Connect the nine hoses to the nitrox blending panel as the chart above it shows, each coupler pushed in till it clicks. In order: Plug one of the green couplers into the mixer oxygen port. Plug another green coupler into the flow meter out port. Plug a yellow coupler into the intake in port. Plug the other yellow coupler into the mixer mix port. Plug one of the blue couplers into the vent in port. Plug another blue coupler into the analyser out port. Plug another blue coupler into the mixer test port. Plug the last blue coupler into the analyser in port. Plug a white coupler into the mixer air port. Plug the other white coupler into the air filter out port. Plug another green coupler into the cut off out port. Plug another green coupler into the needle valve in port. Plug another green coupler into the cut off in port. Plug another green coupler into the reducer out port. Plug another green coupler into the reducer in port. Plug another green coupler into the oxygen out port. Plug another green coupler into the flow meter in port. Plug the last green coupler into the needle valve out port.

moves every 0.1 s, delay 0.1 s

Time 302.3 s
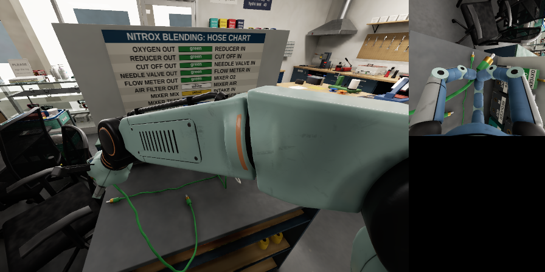C532 R428589329442577527506470595002t500491633i508503628m495507633e536521267 E483532

R498528525498520496500t500513490i492497495m517486484
R501525526497519497500t500514490
R505523526497520498500t500514489i491497494m518485482
R507522525498520498500t500515489m519484482
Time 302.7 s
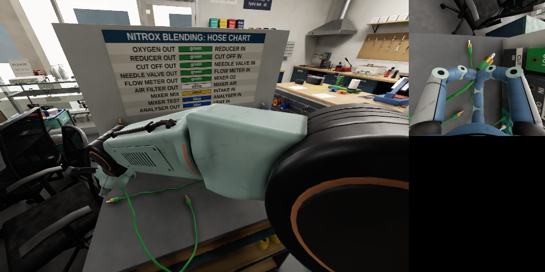C532 R428603341457582539534474591001t500491633i508502628m496507634e524526274 E483532

R507520524498519497500t500515488i490496493m519484481
R507521526497519497500t500516488i489496492m520483480
R507521527497519497500t500516487m521483478
R507522529497519497500t500515488i490497493m519484481
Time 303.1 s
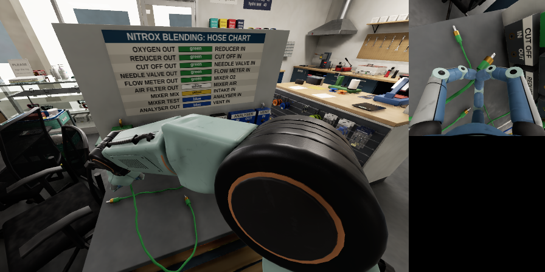C532 R431612352473585545557477578000t500492634i508502628m496508634e516532280 E483532

R505522531497518497500t500516487i489496492m521483479
R503523536498517497500t500515488i490496493m519484481
R500525542498516497500m520483480
R496522542499511498500t500516488i489496492
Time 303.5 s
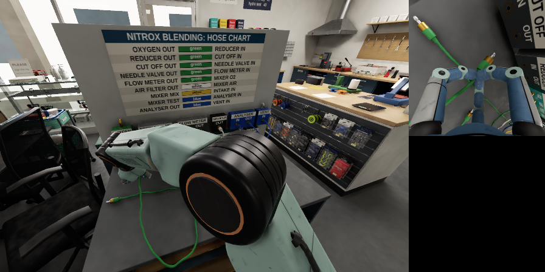C532 R433621365487588546573477564000t500492634i508502628m496508634e508540287 E483532

R492515537500505500500t500517486i487495490m522482477
R492509527t500519483i485494487m524481473
R494506520t500518485i486494489m522482476
R497503511m523481475
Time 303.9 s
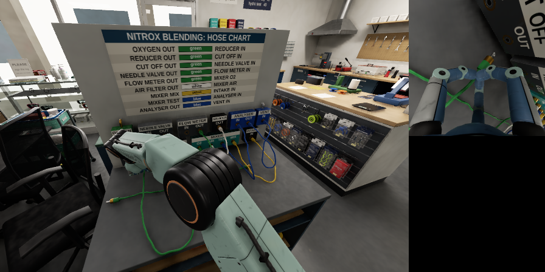C532 R431629381494589545579477556000t500492634i507502628m497508635e499556298 E483532

R499501504t500516487i489496492m519483480
hold
hold
R499499501501500500500t500516487
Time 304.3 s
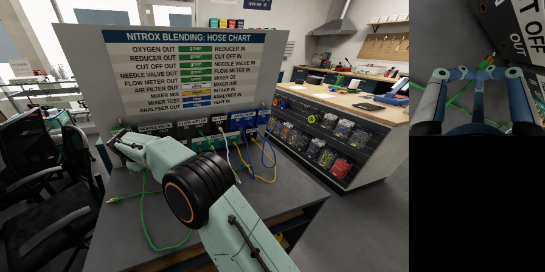C532 R430629383493589546579477556000t500492634i508502628m497508635e498557298 E483532

R499499503503500500500
R499499504505499501500
R499498504506499501500
R499498504506500501500
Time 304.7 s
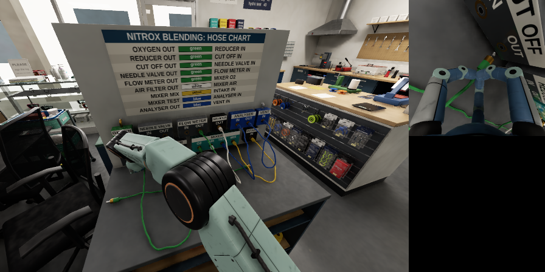C532 R430629385492586550579475556000t500492634i508502628m497508635e499556298 E483532

R498499505506500501500
R498500505505500500500
R498499505
R498500505
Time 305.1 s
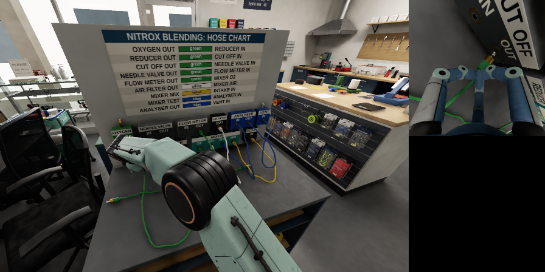C532 R429628387492582556579471554000t500492634i508502628m497508635e499556297 E483532

R499500506
R499500506
R498499506
R498500506t500518486i487495490m521482477
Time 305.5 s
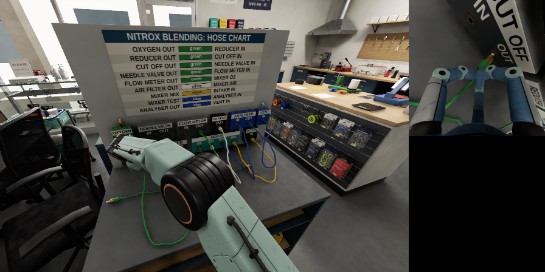C532 R428628389492582557579471553000t500492634i508502628m497508635e497559299 E483532

R498500507t500519484i485494488m523481474
R498500508t500521482i483493486m525480471
R498499509
R498500510
